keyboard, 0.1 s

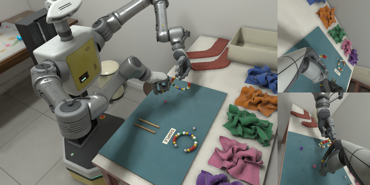R 41 705 811, 14 99 -3, 96 -13 26, 0, tips 18 41 122, 19 64 123, 7 47 69, -11 45 62. L 125 646 851, -44 21 -87, -60 -79 12, 1, tips 17 -38 134, 17 -63 135, 7 -49 68, -11 -47 60. Camera 786, -7 65 76, 99 11 0

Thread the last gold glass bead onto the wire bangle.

R> d12 r8 s5 k1 q2 l3 L> x1
